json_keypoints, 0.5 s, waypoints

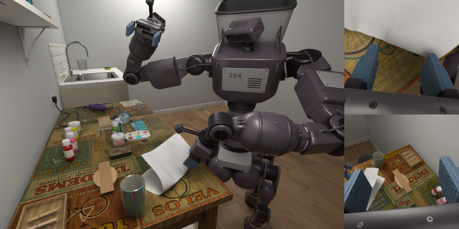R 495 -374 488, 94 10 -33, 22 -91 35, 94. L 610 -133 76, -14 -52 -84, -99 1 16, 60. Camera 1144 13 450, -86 -36 -35, -38 93 -2
{"right": {"points": [382.3, -386.6, 528.0, 482.0, -322.4, 468.4, 507.6, -426.0, 508.4]}, "left": {"points": [626.5, -71.4, 177.4, 570.3, -132.8, 82.2, 649.0, -133.9, 69.8]}}

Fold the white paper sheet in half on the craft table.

{"right": {"points": [382.1, -386.9, 528.2, 481.8, -322.5, 468.5, 507.4, -426.2, 508.6]}, "left": {"points": [611.6, -87.2, 180.2, 556.2, -122.6, 72.2, 631.4, -148.6, 71.5]}}
